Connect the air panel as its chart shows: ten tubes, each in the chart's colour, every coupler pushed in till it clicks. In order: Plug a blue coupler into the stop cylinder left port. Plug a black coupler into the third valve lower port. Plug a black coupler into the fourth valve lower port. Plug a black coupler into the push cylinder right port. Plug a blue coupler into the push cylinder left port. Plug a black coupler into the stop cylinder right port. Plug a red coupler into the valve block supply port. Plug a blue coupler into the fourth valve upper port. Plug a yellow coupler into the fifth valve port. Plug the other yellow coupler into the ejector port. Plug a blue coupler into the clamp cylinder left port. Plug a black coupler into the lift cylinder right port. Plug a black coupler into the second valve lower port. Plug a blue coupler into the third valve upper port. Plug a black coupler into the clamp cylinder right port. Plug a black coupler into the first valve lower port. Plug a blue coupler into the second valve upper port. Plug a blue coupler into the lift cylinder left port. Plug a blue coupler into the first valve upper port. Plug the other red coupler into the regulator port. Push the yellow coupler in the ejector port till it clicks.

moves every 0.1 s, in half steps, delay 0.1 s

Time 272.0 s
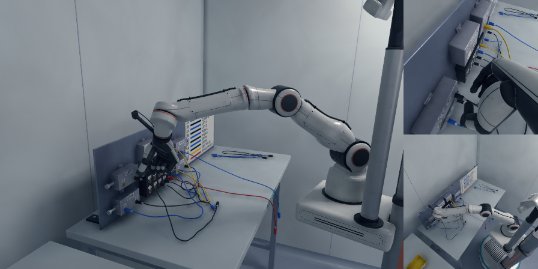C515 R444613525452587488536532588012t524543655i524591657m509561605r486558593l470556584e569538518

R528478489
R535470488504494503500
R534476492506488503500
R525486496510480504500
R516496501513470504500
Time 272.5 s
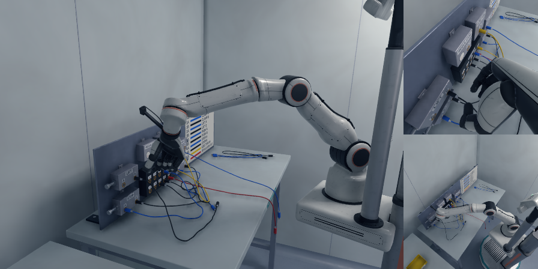C515 R451607522451586487527529592016t524540655i525593657m509562605r486558593l470556584e578527517

R514502502517462507500
R516502503519456509500
R518504501519450509500
R520506503520448512500
R520504503518448511500
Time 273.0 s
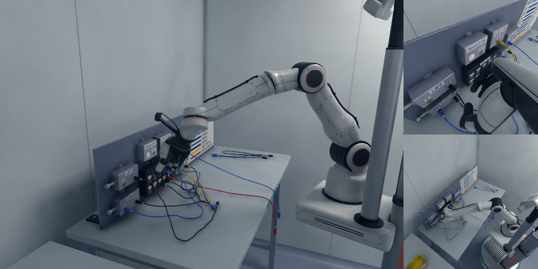C515 R454609522451585481482512598016t524540655i525593657m509562605r486558593l470556584e591516520

R520504503516446511500
R519504505516446511500
R520504503514446511500
R522504500513444508500
R526506500509444508500
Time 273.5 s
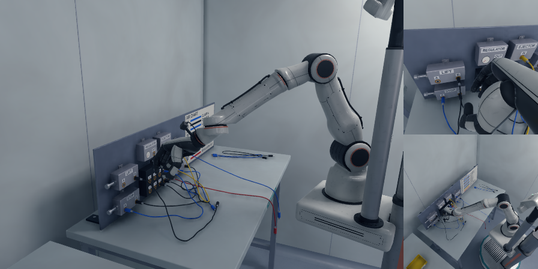C515 R459611522457585469435495575016t524540655i525593657m509562605r486558593l470556584e601509527

R526506500507446505500
R526506502507446505500
R524504504509444508500
R524502504507444507500
R526502502507444507500
